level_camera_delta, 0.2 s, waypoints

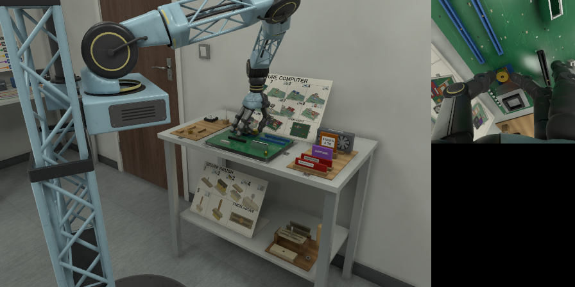R 174 513 1433, 0 100 0, -92 0 -39, 25, tips 0 -26 175, 30 99 175, 0 23 177, -30 102 173. Base. Camera 570, -1 38 93, 100 2 0

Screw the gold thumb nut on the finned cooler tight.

R500499500500482500503t500499501i500516490m500502501r500515490 B500500500
